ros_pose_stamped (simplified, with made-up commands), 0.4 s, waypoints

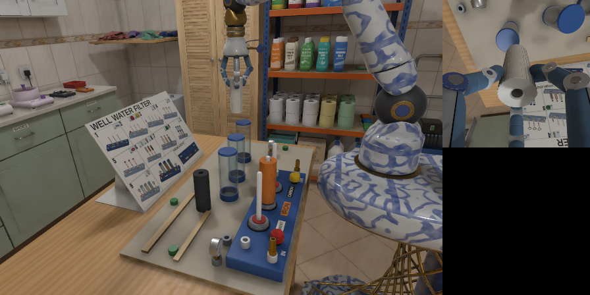R 531 -117 1115, 0 0 -100, 64 77 0, 36, tips 0 -25 146, 23 13 146, -23 14 146. Base. Camera 215 794 1308, 35 -84 -41, -93 -37 -4
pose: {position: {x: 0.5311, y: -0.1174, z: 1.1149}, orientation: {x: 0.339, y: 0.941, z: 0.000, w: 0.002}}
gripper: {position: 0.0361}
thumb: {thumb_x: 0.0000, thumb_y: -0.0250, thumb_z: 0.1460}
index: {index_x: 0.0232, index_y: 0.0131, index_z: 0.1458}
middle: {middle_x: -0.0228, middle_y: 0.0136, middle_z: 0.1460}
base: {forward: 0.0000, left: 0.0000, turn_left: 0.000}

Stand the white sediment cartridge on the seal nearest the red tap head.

pose: {position: {x: 0.4449, y: 0.0059, z: 1.1251}, orientation: {x: 0.338, y: 0.941, z: 0.000, w: -0.004}}
gripper: {position: 0.0224}
thumb: {thumb_x: 0.0000, thumb_y: -0.0084, thumb_z: 0.1389}
index: {index_x: 0.0023, index_y: 0.0012, index_z: 0.1356}
middle: {middle_x: -0.0022, middle_y: 0.0008, middle_z: 0.1360}
base: {forward: 0.0001, left: -0.0002, turn_left: 0.000}
